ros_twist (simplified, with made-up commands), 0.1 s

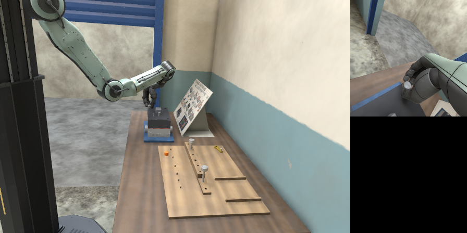R 306 521 940, 0 -1 -100, -81 59 0, 20, tips 19 36 149, 31 74 150, 8 75 150, -13 48 80. Base. Camera 748 -782 1343, -20 92 -32, 97 23 7

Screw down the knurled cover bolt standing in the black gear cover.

twist: {linear: {x: -0.003, y: -0.004, z: 0.000}, angular: {x: 0.01, y: 0.00, z: -0.12}}
gripper: {position: 0.003}
thumb: {thumb_x: -0.002, thumb_y: -0.038, thumb_z: 0.002}
index: {index_x: 0.000, index_y: -0.014, index_z: 0.000}
middle: {middle_x: -0.010, middle_y: 0.040, middle_z: 0.002}
ring: {ring_x: 0.000, ring_y: 0.000, ring_z: 0.000}
cmd_vel: {linear: {x: 0.000, y: 0.000}, angular: {z: 0.00}}
